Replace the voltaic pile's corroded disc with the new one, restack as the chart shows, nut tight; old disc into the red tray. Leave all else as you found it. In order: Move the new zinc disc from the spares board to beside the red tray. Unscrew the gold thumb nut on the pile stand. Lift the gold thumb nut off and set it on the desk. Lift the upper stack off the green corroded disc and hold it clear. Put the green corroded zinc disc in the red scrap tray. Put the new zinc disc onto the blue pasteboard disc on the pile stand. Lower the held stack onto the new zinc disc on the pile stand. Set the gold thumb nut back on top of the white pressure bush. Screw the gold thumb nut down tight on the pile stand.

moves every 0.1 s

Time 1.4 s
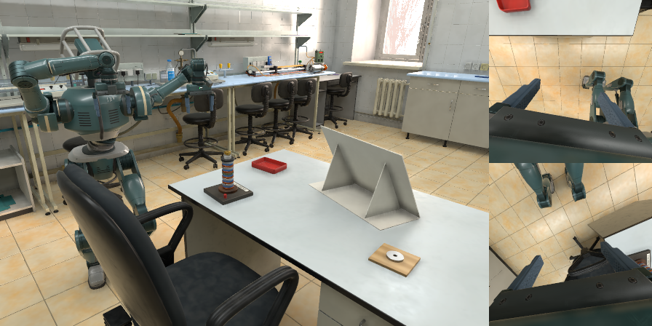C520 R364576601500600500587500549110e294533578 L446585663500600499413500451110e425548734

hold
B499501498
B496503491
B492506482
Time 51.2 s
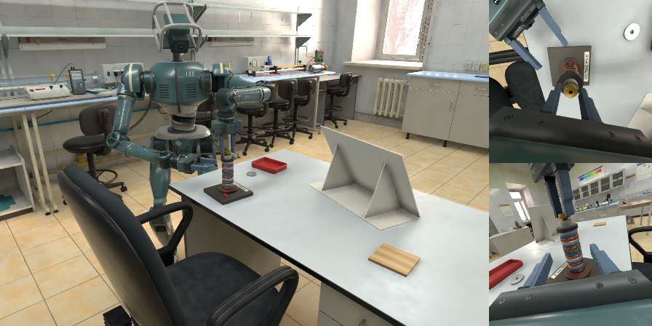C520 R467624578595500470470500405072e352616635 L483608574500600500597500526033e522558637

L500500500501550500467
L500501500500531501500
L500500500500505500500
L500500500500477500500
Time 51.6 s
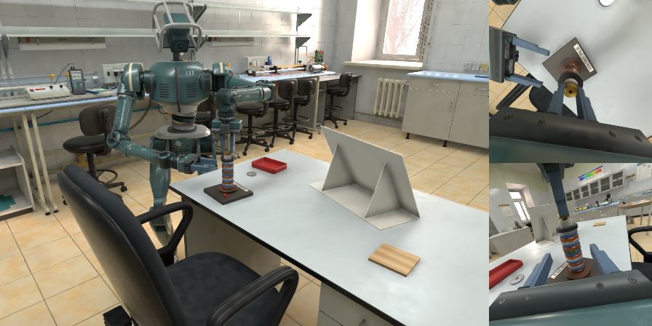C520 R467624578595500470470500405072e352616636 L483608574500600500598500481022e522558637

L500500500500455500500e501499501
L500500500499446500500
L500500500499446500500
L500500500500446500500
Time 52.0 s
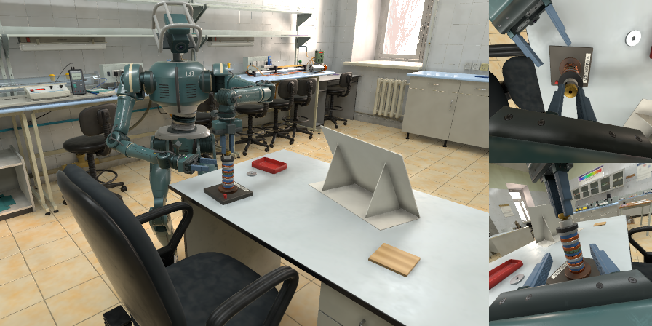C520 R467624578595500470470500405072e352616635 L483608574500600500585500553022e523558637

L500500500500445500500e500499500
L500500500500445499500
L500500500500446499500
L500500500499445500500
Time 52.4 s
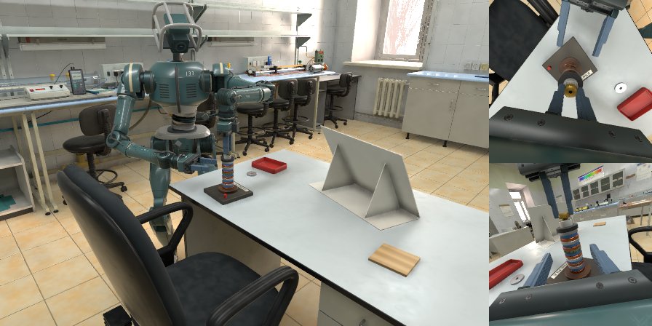C520 R467624578595500470470500405072e352616635 L483608574500600500518500598022e522558637

L500500500499445500500
L500500500500446499500e499499499
L500500499499446499500
L500500499499445500500
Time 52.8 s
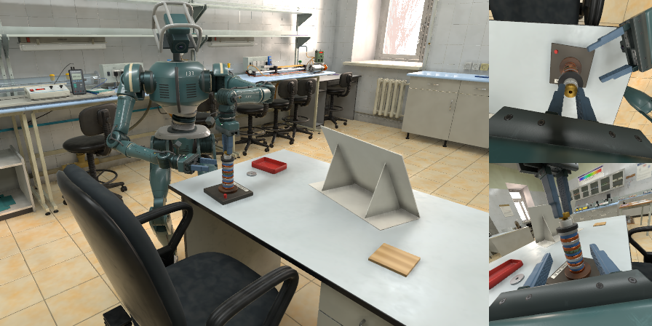C520 R467624578595500470470500405072e352616635 L483608574500600501439499579022e522559637

L500500499499445500500
L500500499499445499500e500499500
L500500499499445499500
L500500499499446499500
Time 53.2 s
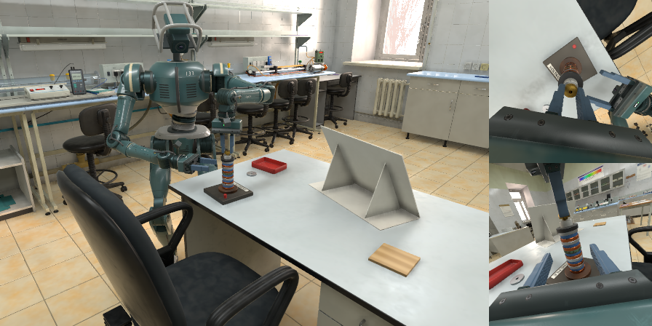C520 R467624578595500470470500405072e352616635 L483608574500600501400499507022e522560637

L500500499499446499500
L500500499499445499500e500499500
L500500499499445500500
L500500499499445500500
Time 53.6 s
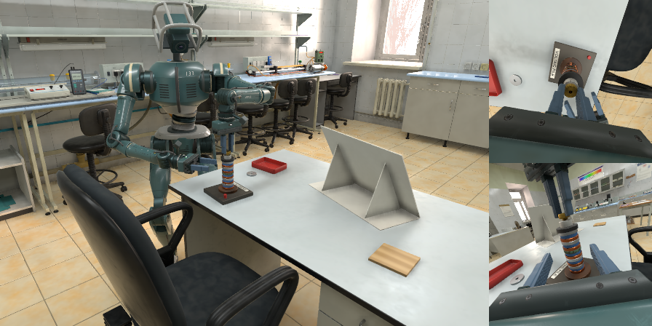C520 R467624578595500470470500405072e352616635 L483608574499600500428500431022e522560637

L500500499500445499500
L500500499499446499500
L500500499499446499500e500499500
L501500499499445500500
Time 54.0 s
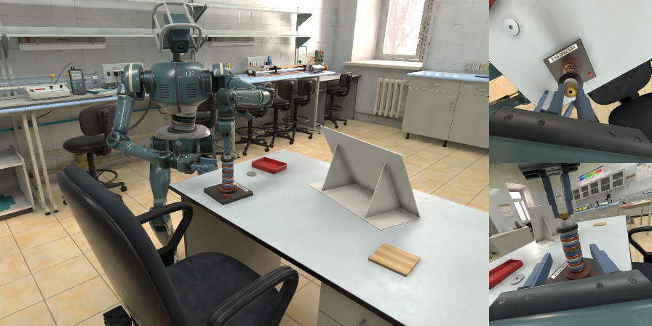C520 R467624578595500470470500405072e352616635 L483608574500600501503501400022e522561637

L501500499499449500500
L500500500499469500500
L500500500499489500500
hold
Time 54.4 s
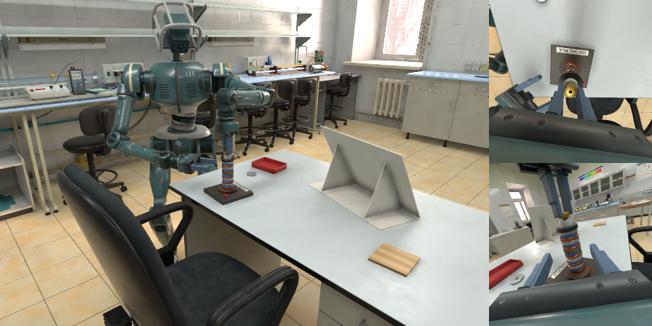C520 R467624578595500470470500405072e352616635 L483608574499600500550501414022e522562637

hold
L500500500500503499511
L500500500500510499500
L500500500500528500500
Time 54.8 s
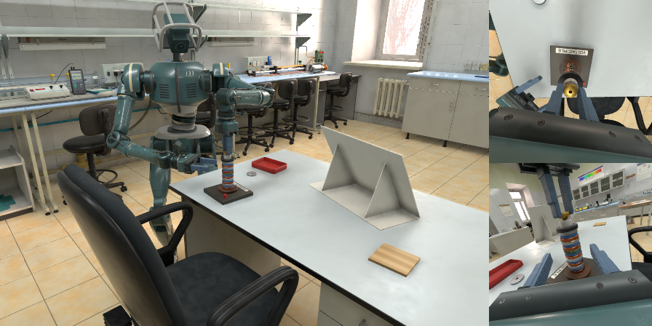C520 R467624578595500470470500405072e352616635 L483608574500600500544500410032e522562637

L500500500500545500500
L501500500500553500500e502495501
L500500500500554500500
L500499500501554500500
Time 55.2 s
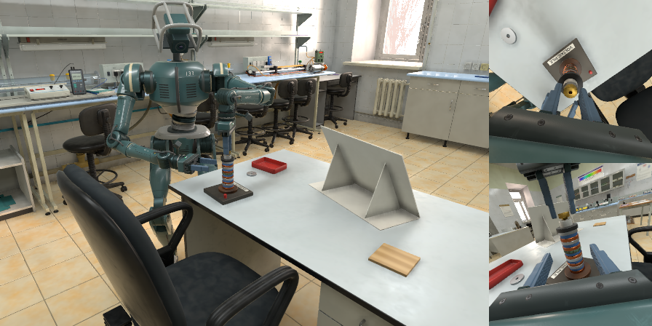C520 R467624578595500470470500405072e352616635 L483608574500600500471500404033e522561637

L500500500501555500500
L500500499500555500500
L500500500500554500500e501495500
L500500500501555500500
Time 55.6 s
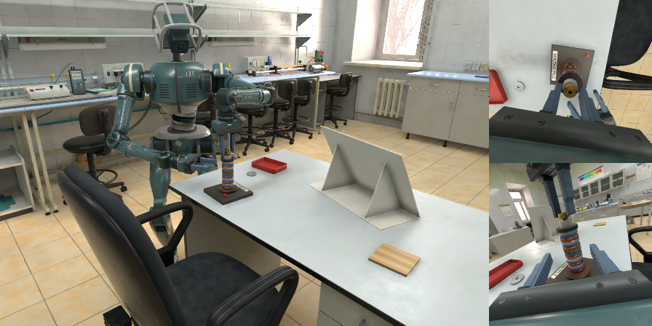C520 R467624578595500470470500405072e352616635 L483608574500600500409500458033e522560637

L500500500501554500500
L500500500501554500500
L500500500500555500500
L500500500500555501500e501495500
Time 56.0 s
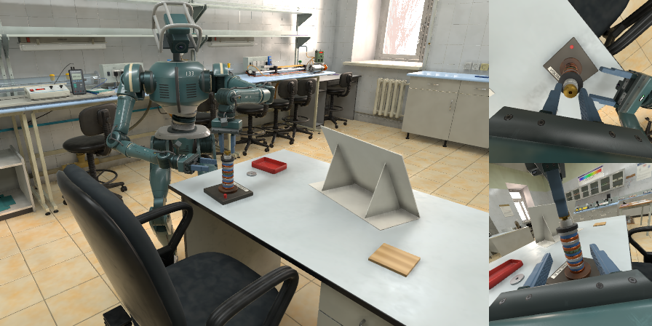C520 R467624578595500470470500405072e352616635 L483607573500600500408500539033e522560637

L501500500501555500500
L501500500500554500500
L499501500500554500500
L500500500500554500500
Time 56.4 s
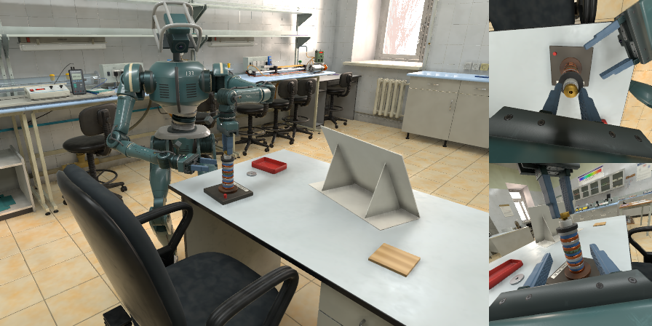C520 R467624578595500470470500405072e352616635 L483608574500600500467500594033e522559637

L500500500501555500500
L500500500501555500500e500497500
L499500500500555500500
L500499500500554500500
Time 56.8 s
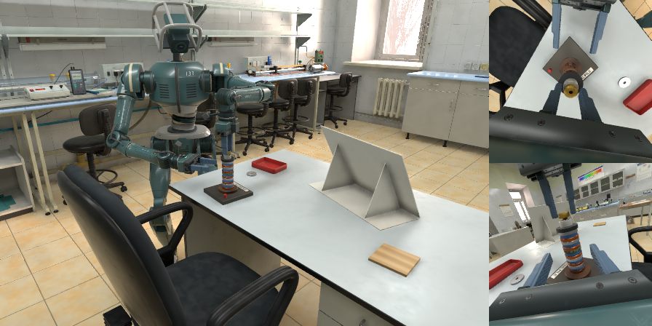C520 R467624578595500470470500405072e352616635 L483608574500600500548500587033e522558637

L500500500500554500500
L500500500500555500500e500496499
L500500500501555500500
L501500500501554500500
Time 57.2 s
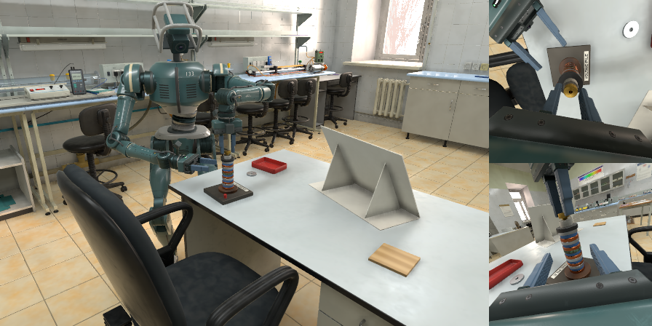C520 R467624578595500470470500405072e352616635 L483607574500600500597500523033e522557637

L500500500500551501467
L500500500500531501500
L500500500500505500500
L500500500500477499500e500496500
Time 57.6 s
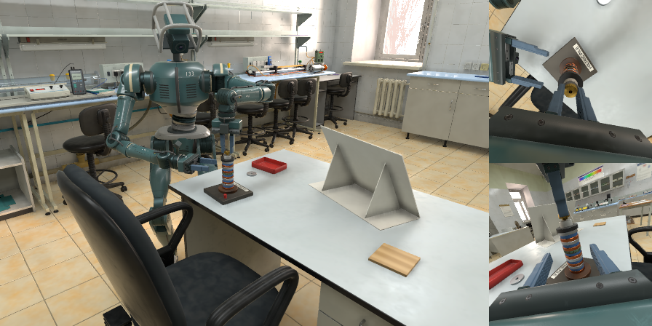C520 R467624578595500470470500405072e352616635 L483607574500600500597500478023e522558637

L500500500500455500500
L500500500500446500500
L500500500500446499500
L500500500499446499500
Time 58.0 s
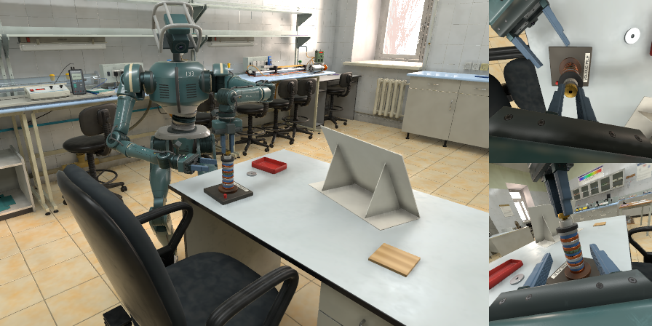C520 R467624578595500470470500405072e352616635 L483607574499600500587500550022e522558637

L500500500499445499500e500500500
L500500500500445500500
L500500500500445500500
L500500500500445500500e500501500
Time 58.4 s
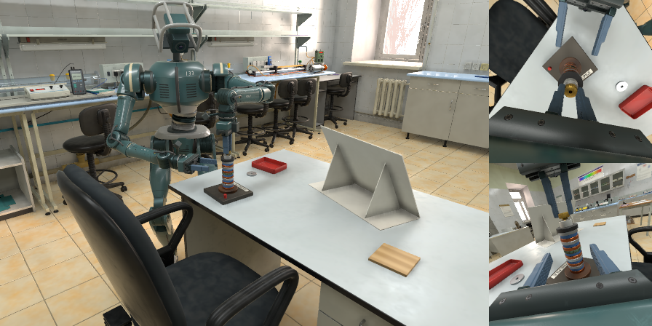C520 R467624578595500470470500405072e352616635 L483607574500600500521500598022e522559637

L500500500499445500500
L500500500499445500500
L500500499500446500500e499500499
L500500499500446500500
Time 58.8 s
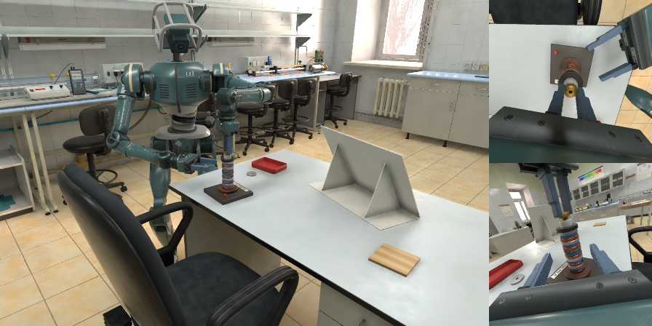C520 R467624578595500470470500405072e352616635 L483607574499600501441499581022e522559637

L500500499499445499500
L500500499499445499500
L500500499499446499500e499500499
L500500499499445499500
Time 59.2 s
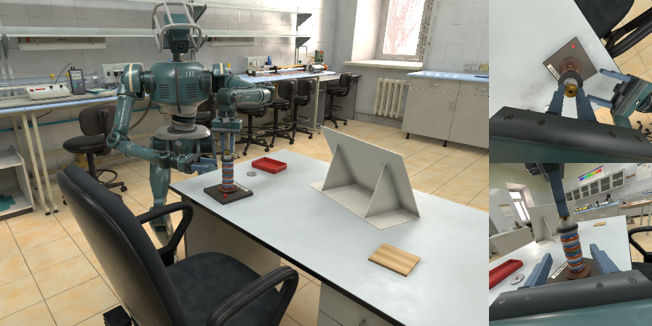C520 R467624578595500470470500405072e352616635 L483607574499600501401499511022e522560637

L500500499499445499500
L500500499499446499500e500500500
L500500499499446499500
L500500499499445500500
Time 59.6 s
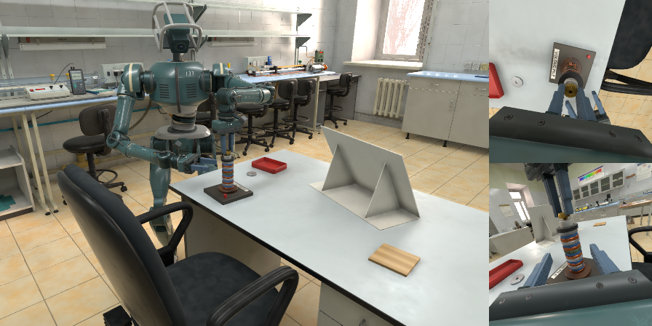C520 R467624578595500470470500405072e352616635 L483607574500600500425500433022e522560637

L500500499499445500500
L500500499500446500500e499500499
L500500499499445500500
L500500499499445499500
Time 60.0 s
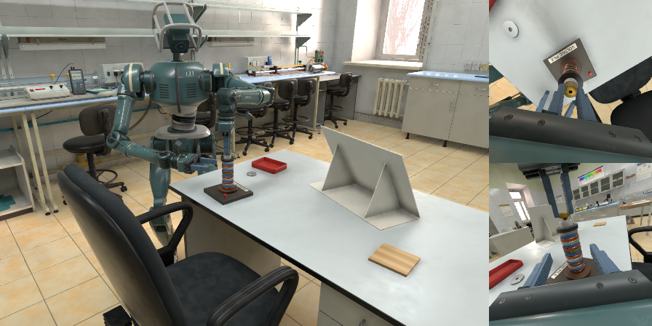C520 R467624578595500470470500405072e352616635 L483607574499600500500500400022e522561637

L501500499500450499500
L500500500499469500500
L500500500499489500500
hold
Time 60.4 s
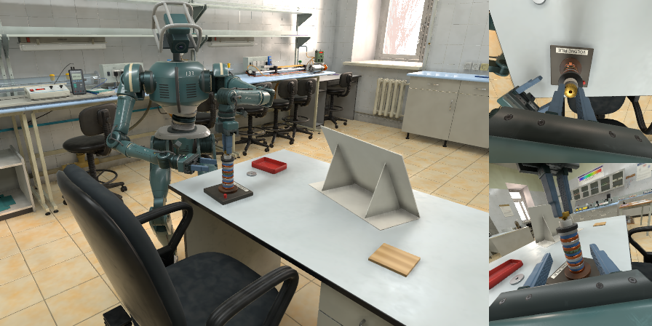C520 R467624578595500470470500405072e352616635 L483607574499600500547501412022e522563637

hold
L500500500500503499511
L500500500500509500500
L500500500500527500500e501495500
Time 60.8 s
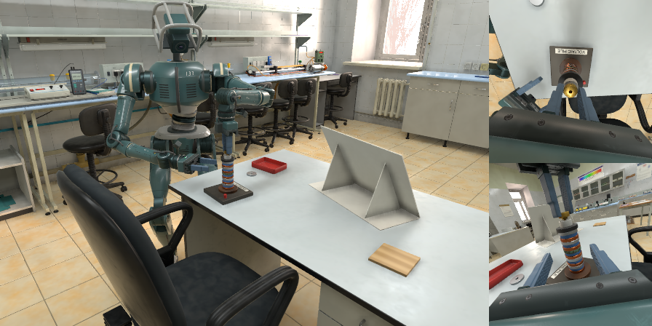C520 R467624578595500470470500405072e352616635 L483607574500600500541501409032e522563637

L501500500500545500500
L501500500500553500500
L500500500500555500500
L500500500500555500500
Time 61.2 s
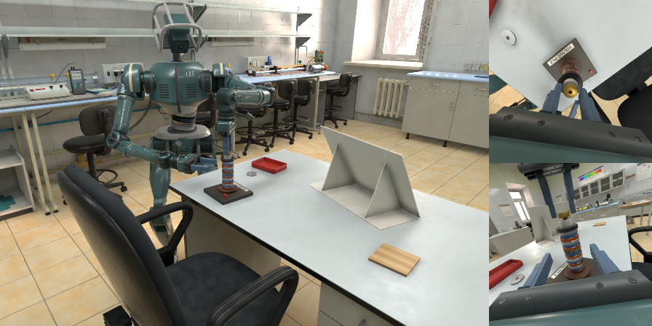C520 R467624578595500470470500405072e352616635 L483607574500600500468500405033e522561637

L500500500501555500500e501495501
L500500500501555500500
L500500500500554500500
L500501500500554500500
